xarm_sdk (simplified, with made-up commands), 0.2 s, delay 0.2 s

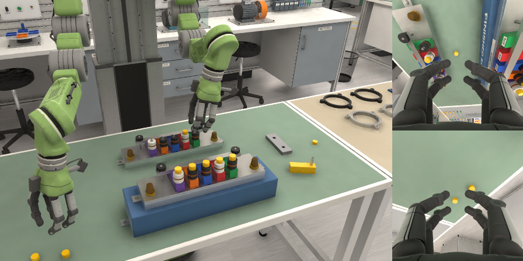R 616 -340 80, 13 -20 -97, 83 56 -1, 28, tips 18 -22 147, 18 22 147, -18 22 146, -18 -22 146. L 457 95 170, -4 -24 -97, 98 -18 1, 26, tips 18 21 146, 18 -21 147, -18 -20 146, -18 21 147. Base. Camera 1269 -233 680, -79 31 -52, 37 93 0
right.set_servo_cartesian([616.0, -340.0, 80.5, -179.5, 13.7, 124.3])
right.set_gripper_position(190)
right.move_thumb(18.1, -22.2, 146.8)
right.move_index(18.4, 22.1, 146.7)
right.move_middle(-18.4, 22.0, 146.4)
right.move_ring(-18.4, -21.9, 146.3)
left.set_servo_cartesian([457.1, 94.8, 170.0, 179.7, 13.9, 79.8])
left.set_gripper_position(173)
left.move_thumb(18.1, 20.6, 146.4)
left.move_index(18.4, -21.1, 146.8)
left.move_middle(-18.4, -20.3, 146.1)
left.move_ring(-18.4, 20.5, 146.5)
base.move(0.0, 0.0, 0.0)

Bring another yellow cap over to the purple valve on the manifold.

right.set_servo_cartesian([653.2, -398.6, 65.4, -180.0, 14.4, 153.1])
right.set_gripper_position(191)
right.move_thumb(18.1, -22.4, 146.8)
right.move_index(18.4, 22.3, 146.7)
right.move_middle(-18.4, 22.5, 146.3)
right.move_ring(-18.4, -22.5, 146.2)
left.set_servo_cartesian([457.3, 94.3, 170.0, 179.7, 13.9, 79.8])
left.set_gripper_position(175)
left.move_thumb(18.1, 21.4, 146.3)
left.move_index(18.4, -20.9, 146.8)
left.move_middle(-18.4, -20.0, 146.2)
left.move_ring(-18.4, 20.7, 147.0)
base.move(0.0, 0.2, 0.0)
